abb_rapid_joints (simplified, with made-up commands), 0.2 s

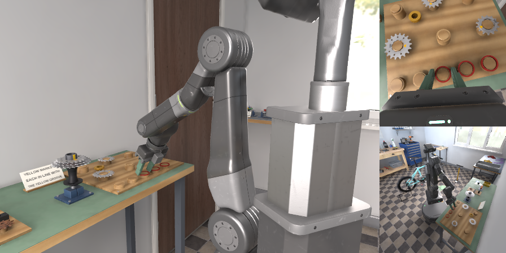R joints -26 14 105 0 29 -1, 505 142 25, 48 23 -85, 44 -90 0, 41. Torso joints 254. Base. Camera -481 353 381, 91 -37 -19, -37 -93 0
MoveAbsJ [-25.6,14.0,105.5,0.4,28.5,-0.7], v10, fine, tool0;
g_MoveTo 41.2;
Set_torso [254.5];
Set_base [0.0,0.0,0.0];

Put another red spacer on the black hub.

MoveAbsJ [-25.8,13.2,104.9,0.1,29.9,-0.3], v40, fine, tool0;
g_MoveTo 31.4;
